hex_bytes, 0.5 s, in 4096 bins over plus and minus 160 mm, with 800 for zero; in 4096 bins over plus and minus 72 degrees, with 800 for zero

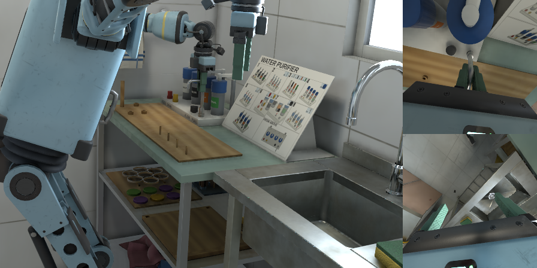R 96 190 1140, 0 100 0, 19 0 98, 110. L 24 404 1957, 1 100 0, 45 0 -89, 11. Base. Camera 543, 2 28 96, 100 -6 0

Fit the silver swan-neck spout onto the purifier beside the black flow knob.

80080080080080080000080080286B800800800FFF800800800
